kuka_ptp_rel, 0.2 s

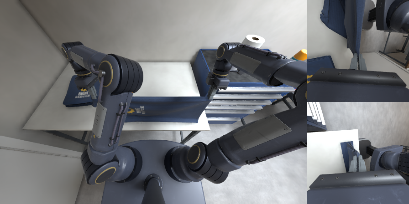R joints 24 16 24 93 -25 94 -83, 369 -310 1083, -34 1 -94, -94 -1 34, 4. L joints -47 53 -99 92 -155 -94 40, 369 320 1084, -34 0 -94, -94 1 34, 3. Torso joints 536. Base. Head 0 57. Camera 42 -1 1536, 54 0 -84, 0 -100 0

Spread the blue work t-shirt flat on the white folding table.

R: PTP_REL {A1 0.33, A2 -0.92, A3 -0.04, A4 1.04, A5 0.25, A6 -0.33, A7 -0.27}
R: GRIP(0.0)
L: PTP_REL {A1 -0.84, A2 -0.28, A3 -0.69, A4 1.32, A5 -0.40, A6 0.58, A7 -0.45}
L: GRIP(0.0)
